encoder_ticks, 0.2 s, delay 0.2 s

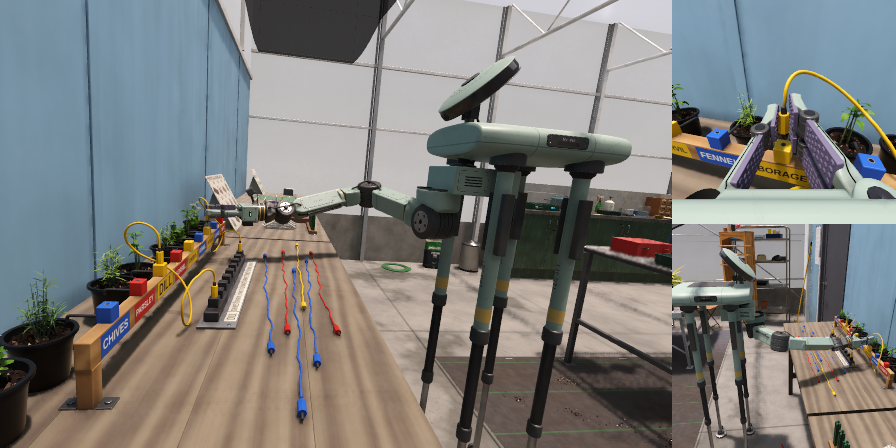R joints 73 99 -102 99 -44 -15 -38, 937 -154 997, 97 26 -2, 26 -97 0, 12. Torso joints 614. Base. Camera 682 1023 1174, -14 -98 -16, -99 13 8
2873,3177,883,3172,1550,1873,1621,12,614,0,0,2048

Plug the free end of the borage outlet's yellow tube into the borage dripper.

2869,3177,876,3171,1548,1871,1615,0,614,0,0,2048
